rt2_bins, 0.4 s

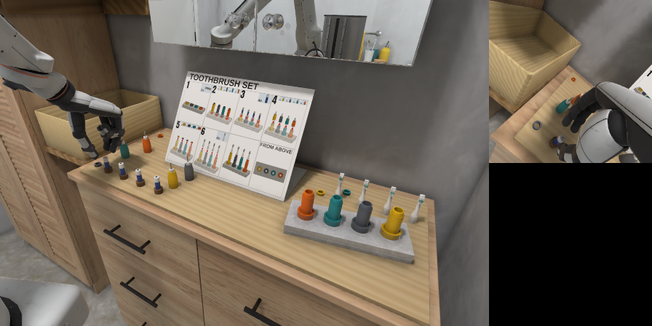R 596 94 91, 0 0 -100, 95 -31 0, 31, tips 21 40 177, 34 93 178, 9 92 178, -14 57 94, -31 55 85. Camera -77 -392 455, 87 9 -49, 11 -99 2

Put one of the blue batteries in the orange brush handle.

0 128 129 113 128 128 128 228 128 131 128 128 123 128 128 122 128 128 128 128 128 128 128
